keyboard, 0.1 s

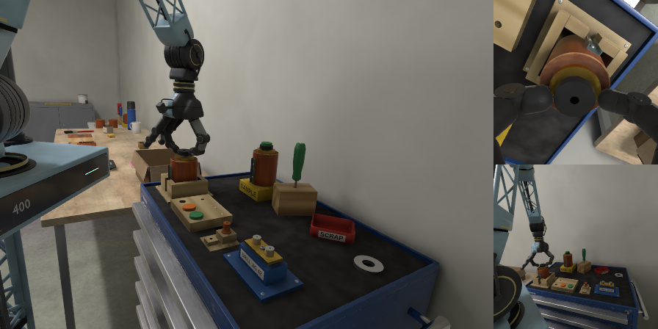R -174 213 847, 0 100 0, -86 0 51, 43, tips 0 -35 158, 30 125 157, 0 32 160, -30 124 157. Camera 339, 2 27 96, 100 -7 0

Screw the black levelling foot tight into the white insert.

> s1 q9 x1
